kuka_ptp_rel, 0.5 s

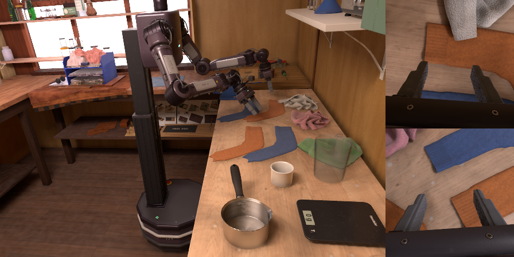R joints 22 37 -56 107 13 -81 69, 533 -177 973, 59 -27 -76, -42 -91 0, 65. L joints 29 -1 -5 74 -9 -88 14, 642 171 978, 26 0 -97, 0 -100 0, 60. Torso joints 874. Base. Camera 409 -1553 1514, -14 90 -42, 99 12 -7

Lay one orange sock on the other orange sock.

R: PTP_REL {A1 0.41, A2 -17.09, A3 6.69, A4 -11.09, A5 0.83, A6 -10.90, A7 0.11}
R: GRIP(62.1)
L: PTP_REL {A1 3.23, A2 0.53, A3 0.42, A4 -7.65, A5 0.12, A6 4.54, A7 -0.76}
